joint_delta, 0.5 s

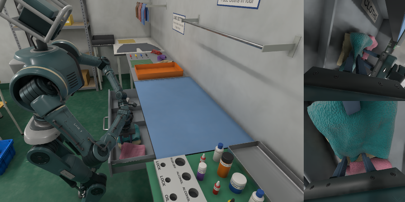R joints 33 25 -71 100 41 -87 -23, 344 -62 707, -1 5 -100, 100 -1 -1, 44. L joints 58 45 -106 102 93 -17 45, 365 50 740, 9 -73 -68, 9 -67 73, 10. Torso joints 397. Base. Camera 327 -861 1472, 18 83 -52, 98 -22 0

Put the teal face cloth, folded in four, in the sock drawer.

R500500500500500500500494 L500500500500500500500498
